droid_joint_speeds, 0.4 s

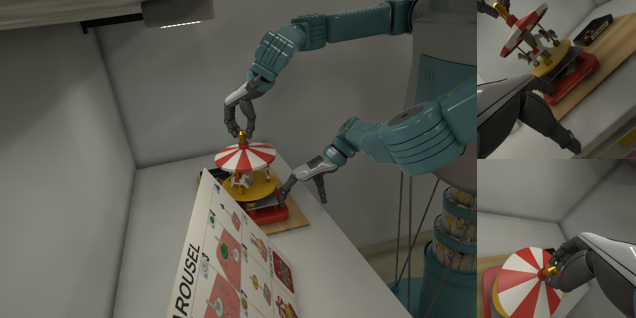R joints 93 8 -89 74 52 -103 108, 583 -81 1040, 1 0 -100, 69 -73 1, 19, tips 13 29 124, 24 64 125, 6 62 125. L joints 70 3 -109 93 17 -86 110, 447 -39 836, 16 1 -99, -98 -6 -16, 96, tips 15 12 123, 24 -106 124, 7 -107 125. Torso joints 347. Base. Camera 624 678 1338, -3 -90 -44, -99 9 -13

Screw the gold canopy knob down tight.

[0.00, 0.04, 0.00, 0.05, -0.01, 0.05, -0.08, 0.82, -0.008, -0.029, 0.007, 0.001, 0.009, 0.003, 0.000, 0.009, 0.003, 0.00, 0.00, 0.00, 0.00, 0.00, 0.00, 0.00, 0.00, 0.000, 0.000, 0.000, 0.000, 0.000, 0.000, -0.003, 0.002, 0.001, 0.000, 0.000, 0.000, 0.000]
